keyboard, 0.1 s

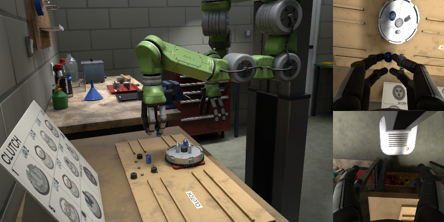R 197 374 1285, 0 100 0, 38 0 -93, 126, tips 18 -74 147, 18 74 147, -18 74 147, -18 -74 147. L -53 299 885, -1 100 0, 38 0 -93, 14, tips 18 14 146, 18 -16 147, -18 -8 145, -18 10 145. Base. Camera 430, -1 26 97, 100 4 0

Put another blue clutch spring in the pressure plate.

L> d15 f4 s1 x14
